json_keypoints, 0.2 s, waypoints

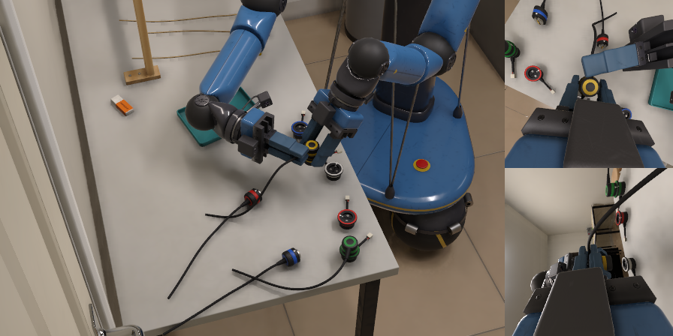R 686 75 109, 3 100 -3, 8 -3 -100, 9. L 656 85 87, 49 -26 -83, -43 -90 4, 37. Camera 1650 583 1311, -56 -36 -75, -50 87 -4
{"right": {"points": [682.7, -45.2, 112.3, 685.3, 75.2, 123.1, 687.7, 74.3, 94.7]}, "left": {"points": [597.3, 116.5, 187.4, 643.4, 59.0, 88.5, 667.8, 110.6, 86.4]}}

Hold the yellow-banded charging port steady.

{"right": {"points": [681.3, -44.6, 114.8, 684.5, 75.6, 120.8, 685.2, 74.9, 100.4]}, "left": {"points": [596.5, 117.7, 192.6, 651.5, 76.6, 93.7, 660.0, 94.7, 92.9]}}
